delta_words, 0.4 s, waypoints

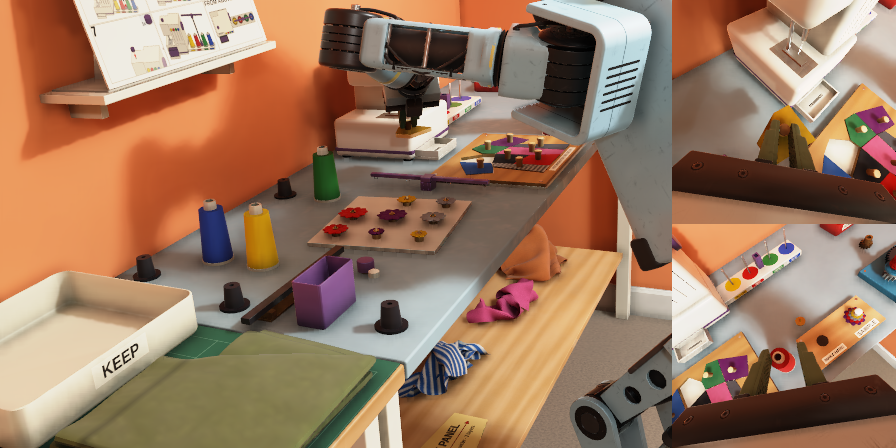R 496 373 1956, -38 76 52, 82 0 58, 36. L 113 435 1757, -6 75 66, 100 0 9, 14. Base. Camera 551, -3 35 94, 100 10 0

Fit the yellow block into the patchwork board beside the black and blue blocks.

R away 1 ccw 1 L right 60 up 2 away 7 cw 29 close 14 B500500500
